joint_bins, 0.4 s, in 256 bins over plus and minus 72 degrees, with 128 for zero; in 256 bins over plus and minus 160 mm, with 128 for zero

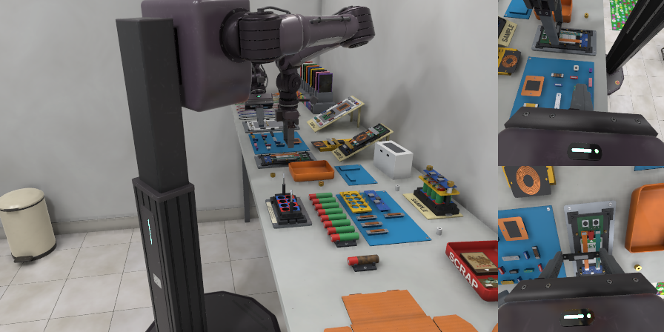R joints 92 10 -112 100 -68 -2 33, 391 5 916, 0 0 -100, -55 -83 0, 71. L joints 101 46 -135 89 -42 50 -166, 424 189 933, -38 -57 -73, -83 56 0, 0. Torso joints 803. Base. Camera -562 -950 1391, 58 72 -39, 77 -64 -3

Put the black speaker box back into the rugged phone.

123 121 130 141 125 119 148 142 128 128 128 128 128 128 128 0 128 128 128 128
